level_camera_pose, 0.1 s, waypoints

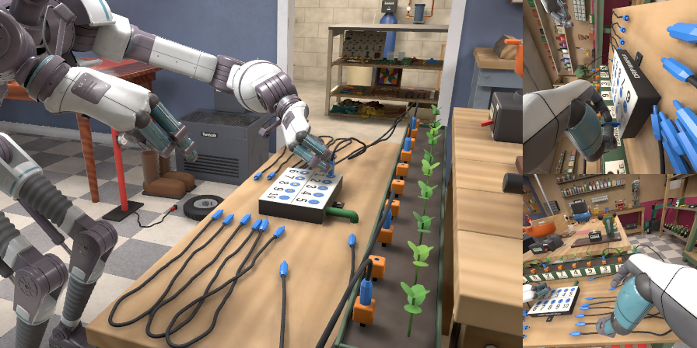R -147 213 659, 39 76 52, 81 -1 -59, 50, tips 22 10 153, 21 106 155, 9 54 92. L 157 351 932, 75 58 -32, 28 15 95, 0, tips 24 -43 133, 28 -68 136, 9 -56 79. Base. Camera 409, 0 37 93, 100 0 0
R463553415539576552581499441050t500500500i500500500m500500500 L539588483575558468528515595000t500500500i500500500m500500500 B500500500

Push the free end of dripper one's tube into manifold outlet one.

R463553415538576552581499441050t500499500m500500499 L539589483576557468528515595000t504479489i503520486m500501501
